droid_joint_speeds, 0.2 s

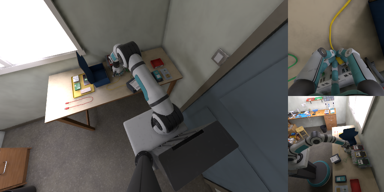R joints -8 61 72 -4 38 16, 744 90 873, 16 -2 -99, 98 -9 16, 18, tips 0 -12 146, 11 -3 144, 15 13 146, -15 13 145, -10 -2 144. Torso joints 766. Base. Camera 1 159 1692, 41 -21 -89, -44 -90 0

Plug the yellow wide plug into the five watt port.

[0.01, -0.02, 0.03, 0.02, -0.04, -0.01, 0.98, 0.000, 0.000, 0.000, -0.007, -0.001, 0.001, 0.000, 0.000, 0.000, 0.000, 0.000, 0.000, 0.000, 0.000, 0.000, 0.000, 0.000, 0.000, 0.00]
